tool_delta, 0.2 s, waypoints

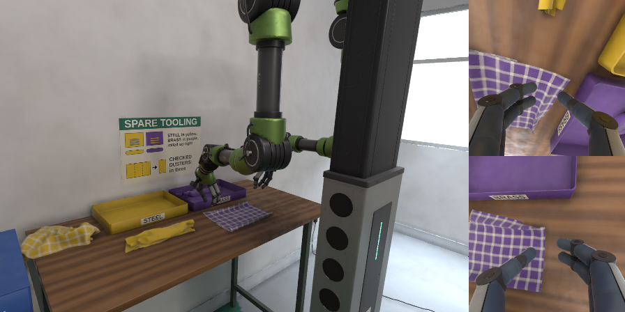R 130 397 1242, -32 94 15, 65 11 75, 30, tips 0 -24 145, 12 23 146, -12 24 147. L -89 428 1103, 14 97 17, -77 0 64, 30, tips 0 24 145, 12 -23 146, -12 -23 146. Base. Camera 1344, 1 21 98, 100 -4 0

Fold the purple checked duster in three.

R498499500498500488501t500500500i500500500m500500500 L501499500500501501500t500500500i500500500m500500500 B500500500
